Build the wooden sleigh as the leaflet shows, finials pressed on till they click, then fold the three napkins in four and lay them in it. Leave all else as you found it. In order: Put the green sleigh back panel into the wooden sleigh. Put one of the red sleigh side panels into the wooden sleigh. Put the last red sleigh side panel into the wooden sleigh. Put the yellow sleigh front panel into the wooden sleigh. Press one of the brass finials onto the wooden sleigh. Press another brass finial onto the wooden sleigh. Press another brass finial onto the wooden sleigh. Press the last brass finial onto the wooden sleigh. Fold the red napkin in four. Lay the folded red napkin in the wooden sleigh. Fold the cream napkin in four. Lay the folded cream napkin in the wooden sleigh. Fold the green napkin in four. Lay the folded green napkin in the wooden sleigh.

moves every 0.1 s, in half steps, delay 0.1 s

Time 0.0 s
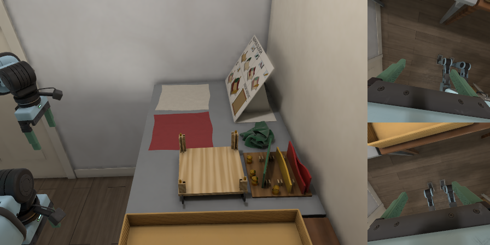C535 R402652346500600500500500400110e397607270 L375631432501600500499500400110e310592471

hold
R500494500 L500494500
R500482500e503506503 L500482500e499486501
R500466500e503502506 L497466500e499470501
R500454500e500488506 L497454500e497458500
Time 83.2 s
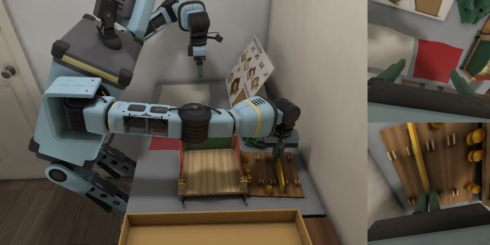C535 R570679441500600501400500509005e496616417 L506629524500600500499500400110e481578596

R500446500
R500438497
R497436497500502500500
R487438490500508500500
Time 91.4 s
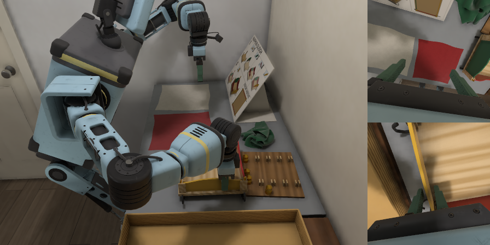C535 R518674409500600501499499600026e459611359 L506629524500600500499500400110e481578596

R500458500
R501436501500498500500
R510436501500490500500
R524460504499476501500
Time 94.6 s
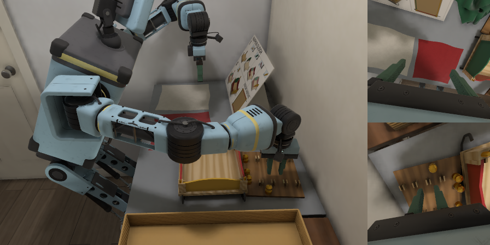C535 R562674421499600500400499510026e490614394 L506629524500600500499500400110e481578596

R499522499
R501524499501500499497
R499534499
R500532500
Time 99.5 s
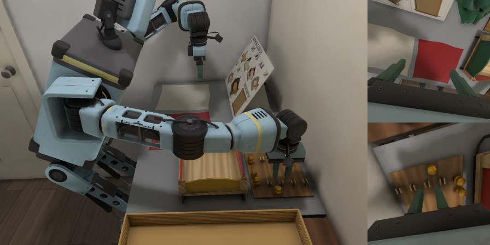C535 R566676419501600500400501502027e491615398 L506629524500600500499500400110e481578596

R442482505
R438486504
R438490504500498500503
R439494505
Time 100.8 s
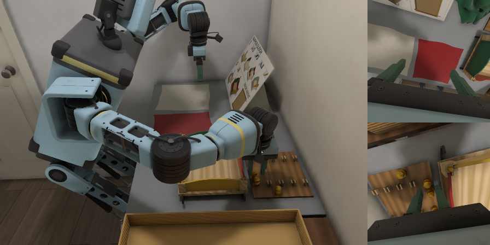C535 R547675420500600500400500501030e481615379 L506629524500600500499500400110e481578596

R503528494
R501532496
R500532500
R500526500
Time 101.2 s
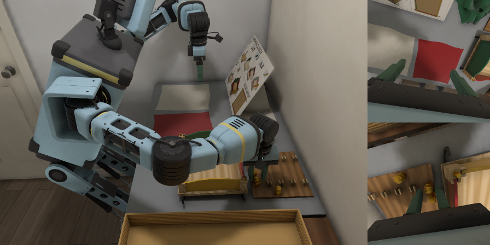C535 R547681419500600500400500501030e481618380 L506629524500600500499500400110e481578596

R500518500
hold
hold
R500500500500500500470
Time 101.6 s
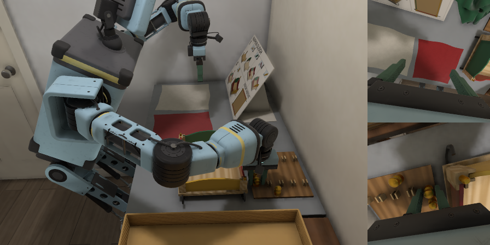C535 R547684419500600500400500501030e481619380 L506629524500600500499500400110e481578596

hold
hold
hold
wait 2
R500486500
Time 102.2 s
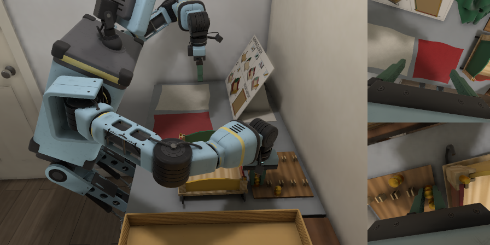C535 R547684419500600500400500501021e481619380 L506629524500600500499500400110e481578596

R500468500
R500444500
R499428501
R489420509e497462492
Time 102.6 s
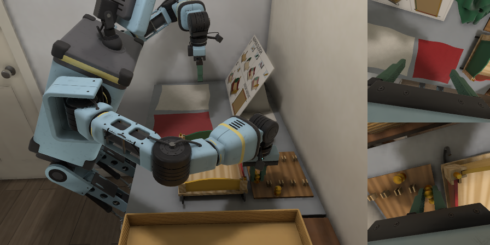C535 R547676419501600500400501501021e481615379 L506629524500600500499500400110e481578596

R476424516e496460490
R462430525
R450438532
R444444538
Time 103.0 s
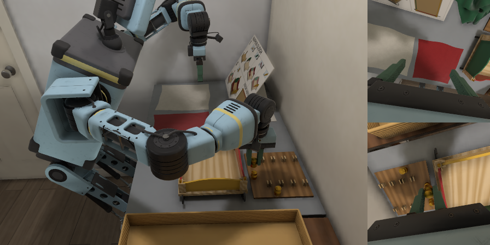C535 R541660423501600500400501501021e479607376 L506629524500600500499500400110e481578596

R441450538
R437464542
R431476545
R429486548
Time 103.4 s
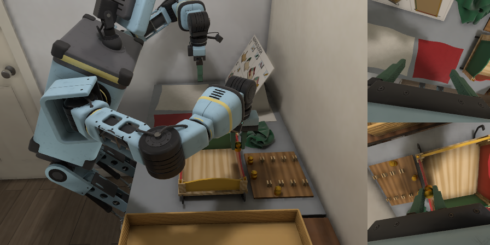C535 R528651432501600500400501501021e477604373 L506629524500600500499500400110e481578596

R427488549
R427490549e501490501
R429488550e507488510
R429490550e510490513
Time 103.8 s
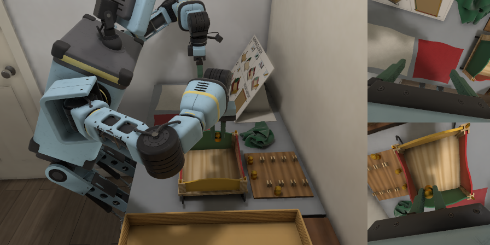C535 R512649442501600500400501501021e477603374 L506629524500600500499500400110e481579596

R430488549e513486518
R427490549e516488521
R427490549e519488527
R430498546e520492528
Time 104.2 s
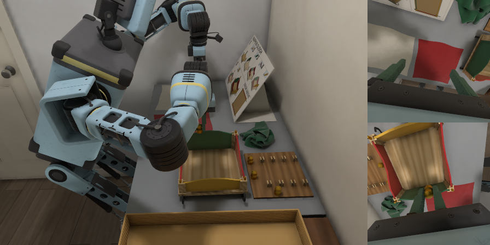C535 R498646451501600500400501501021e479601377 L506629524500600500499500400110e481578596

R437506542e520494528
R452510535
R466508523
R483504512
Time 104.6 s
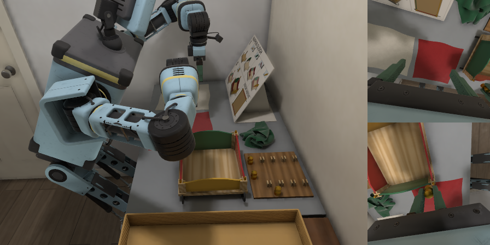C535 R484647461500600500400500501021e484599384 L506629524500600500499500400110e481578596

R494502503
hold
hold
R500514500
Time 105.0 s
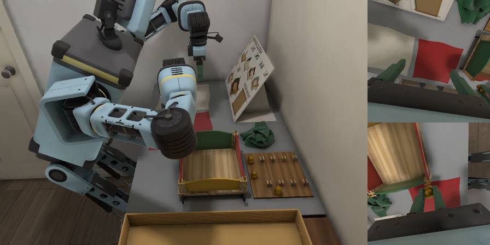C535 R483648461500600500400500501021e484599384 L506629524500600500499500400110e481578596

R500530500
R500536500
R500534500
R500520500
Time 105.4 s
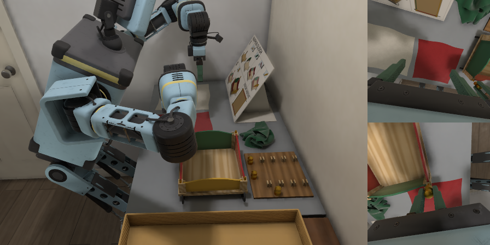C535 R483655462500600500400500501021e485604384 L506629524500600500499500400110e481578596

R500508500
hold
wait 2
R499500499
R499502499
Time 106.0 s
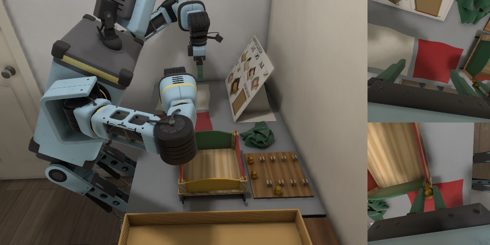C535 R483656461500600500400500501021e485604384 L506629524500600500499500400110e481578596

R500504500
R500506500
R500506500
R500506500
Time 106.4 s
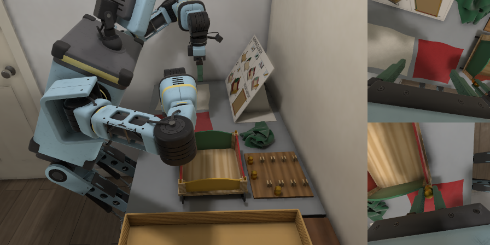C535 R483657461500600500400500501021e485605384 L506629524500600500499500400110e481578596

R500504500
R500504500
R500506500
R500506500
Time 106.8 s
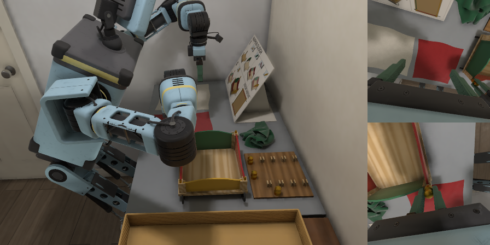C535 R483658461500600500400500501021e485606384 L506629524500600500499500400110e481578596

R500504500
R500504500
R500506500
R500506500
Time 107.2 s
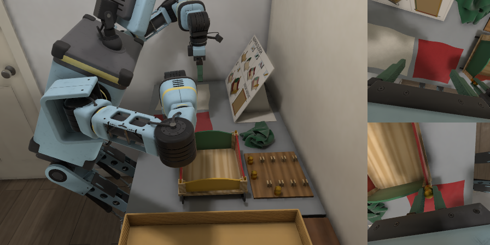C535 R483659461500600500400500501021e485606384 L506629524500600500499500400110e481578596

R500500500
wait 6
R500506500
R500510500
R500514500
R500516500
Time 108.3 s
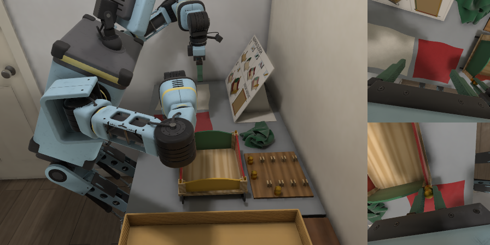C535 R483659461500600500400500501021e485607384 L506629524500600500499500400110e481578596

hold
R500514500
R500516500
hold
hold
hold
hold
hold
hold
R500508500
R500514500
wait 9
R500510500
R500508500
R500506500
R500504500
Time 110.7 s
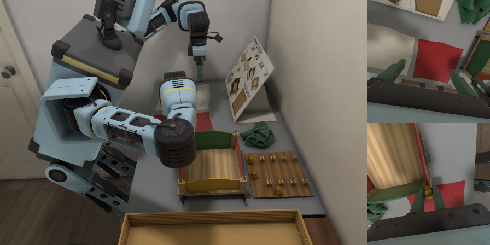C535 R483659461500600500400500501021e485607384 L506629524500600500499500400110e481579596

R500500500
R500498500
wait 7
R500498500500500500510
hold
hold
hold
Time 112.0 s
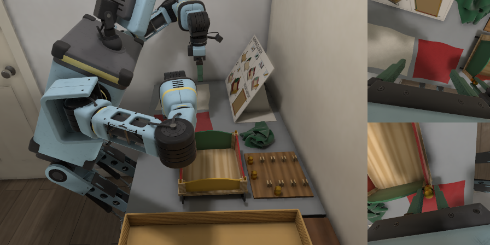C535 R483659461500600500400500501031e485607384 L506629524500600500499500400110e481578596

R500494500
R500480500
R503460497
R510444493
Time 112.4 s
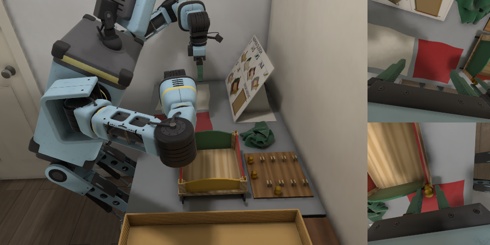C535 R483656461500600500400500501031e484604384 L506629524500600500499500400110e481578596

R528450480
R549474464
R566494455
R573504454e478504471
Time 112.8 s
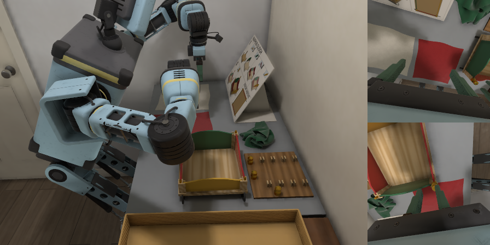C535 R490648456500600500400500501031e481602379 L506629524500600500499500400110e481578596

R573508457
R573510459
R574512461
R574512461
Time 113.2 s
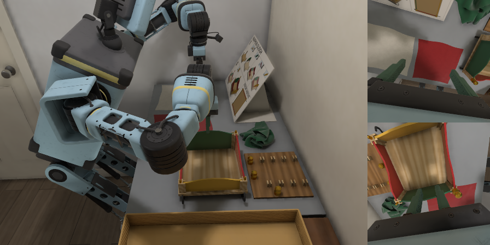C535 R506649447500600500400500501031e478604375 L506629524500600500499500400110e481578596

R574512461
R574510461
R574510464
R574512464e512498514
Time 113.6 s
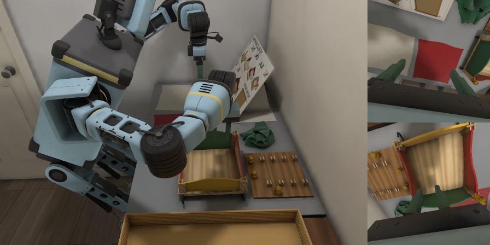C535 R523651438500600500400500501031e479606376 L506629524500600500499500400110e481578596

R573516462
R572520464500500500500
R567532468
R562546474
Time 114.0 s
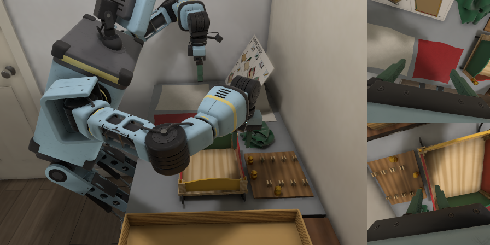C535 R538655431499600500400499501031e482607380 L506629524500600500499500400110e481578596

R545560482
R523570491
R507566498
R501550501
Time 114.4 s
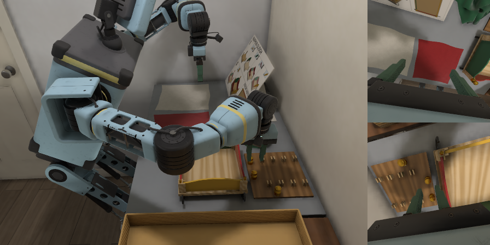C535 R546668427499600500400499501031e483613383 L506629524500600500499500400110e481578596

R500530500
hold
hold
hold
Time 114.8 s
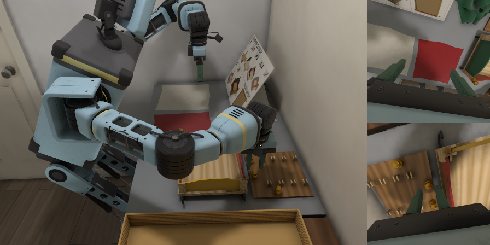C535 R546674427500600500400500501031e483615383 L506629524500600500499500400110e481578596

R499506501
R499514501
R500524500
R500530500
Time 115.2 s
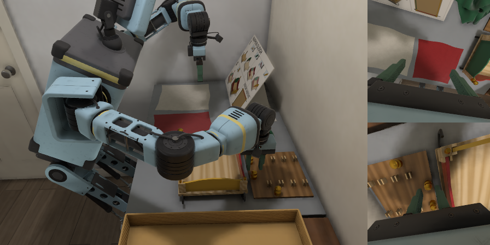C535 R546676428500600500400500501031e483616383 L506629524500600500499500400110e481578596

R500534500
R500534500
R500526500
R499518501
